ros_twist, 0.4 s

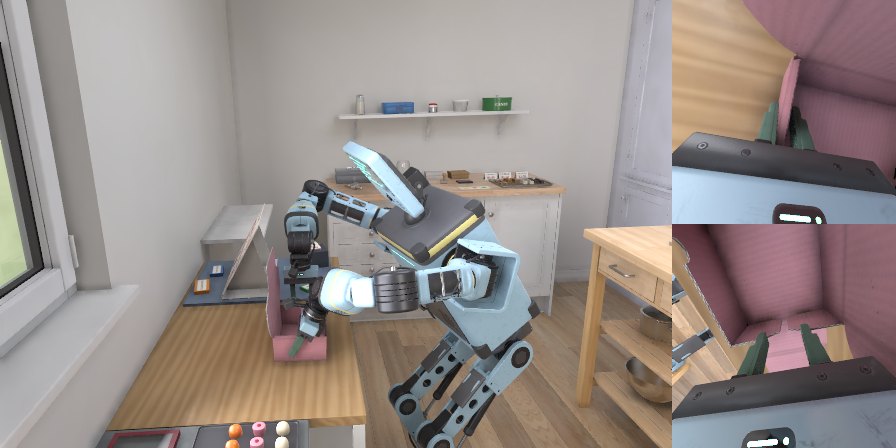R 474 -134 882, 0 2 -100, 96 -29 0, 45. L 558 72 833, 47 -15 -87, -30 -96 1, 16. Base. Camera 821 1339 1567, -29 -92 -27, -95 31 -3

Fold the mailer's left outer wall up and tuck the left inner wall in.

right_twist: {linear: {x: 0.000, y: 0.000, z: 0.000}, angular: {x: 0.00, y: 0.00, z: 0.00}}
right_gripper: {position: 0.050}
left_twist: {linear: {x: 0.000, y: 0.002, z: -0.013}, angular: {x: 0.00, y: 0.01, z: 0.00}}
left_gripper: {position: 0.009}
cmd_vel: {linear: {x: 0.000, y: 0.000}, angular: {z: 0.000}}
